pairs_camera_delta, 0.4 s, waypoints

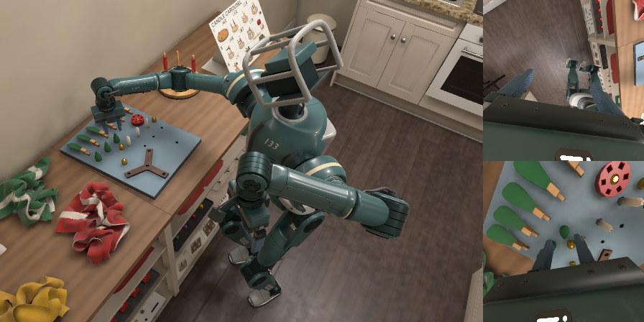R -505 -125 1504, -8 62 78, 90 -29 32, 40. L 6 150 886, -8 62 78, -43 -73 54, 110. Base. Camera 1232, 8 -62 -78

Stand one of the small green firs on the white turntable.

R: position x=+2 y=+9 z=+10 | L: position x=+0 y=+0 z=+0 | base forward=+0 left=+0 turn_left=+0.0
